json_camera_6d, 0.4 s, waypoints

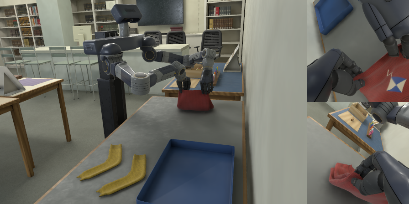R 183 -71 1551, 12 86 50, 31 -51 80, 1, tips 17 42 123, 20 59 127, 3 55 126, -13 49 122, -28 50 109. L 318 -63 1505, 12 86 50, 31 -51 80, 2, tips 14 -33 124, 21 -50 125, 3 -51 126, -13 -47 121, -28 -49 109. Base. Camera 599, -5 -94 -32
{"right": {"position": [0.183, -0.071, 1.551], "rotation": [-0.943, -0.061, 0.327, 0.310, -0.514, 0.800], "gripper": 0.001, "thumb": [0.017, 0.042, 0.123], "index": [0.020, 0.059, 0.127], "middle": [0.003, 0.055, 0.126], "ring": [-0.013, 0.049, 0.122], "little": [-0.028, 0.050, 0.109]}, "left": {"position": [0.318, -0.063, 1.505], "rotation": [-0.945, -0.059, 0.322, 0.306, -0.509, 0.805], "gripper": 0.002, "thumb": [0.014, -0.033, 0.124], "index": [0.021, -0.050, 0.125], "middle": [0.003, -0.051, 0.126], "ring": [-0.013, -0.047, 0.121], "little": [-0.028, -0.049, 0.109]}, "base": [0.000, 0.000, 0.000]}

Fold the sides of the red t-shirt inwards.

{"right": {"position": [0.174, -0.034, 1.531], "rotation": [-0.943, -0.064, 0.327, 0.305, -0.563, 0.769], "gripper": 0.000, "thumb": [0.020, 0.070, 0.108], "index": [0.019, 0.035, 0.117], "middle": [0.004, 0.045, 0.121], "ring": [-0.013, 0.048, 0.121], "little": [-0.028, 0.050, 0.109]}, "left": {"position": [0.309, -0.025, 1.485], "rotation": [-0.945, -0.055, 0.323, 0.296, -0.566, 0.769], "gripper": 0.000, "thumb": [0.020, -0.069, 0.107], "index": [0.019, -0.030, 0.116], "middle": [0.005, -0.040, 0.120], "ring": [-0.013, -0.047, 0.121], "little": [-0.028, -0.050, 0.109]}, "base": [0.000, 0.000, 0.000]}
